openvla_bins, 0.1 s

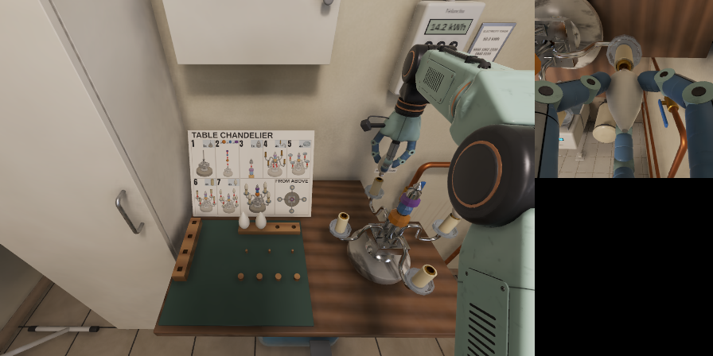R 330 -41 627, 0 77 64, 50 -55 67, 28, tips 0 -22 146, 20 12 146, -19 11 146. Base. Head 0 41. Camera 636, 0 -75 -66

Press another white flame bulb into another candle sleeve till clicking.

128 131 131 128 128 128 24 128 128 128 128 128 128 128 128 128 128 128 128 128 128
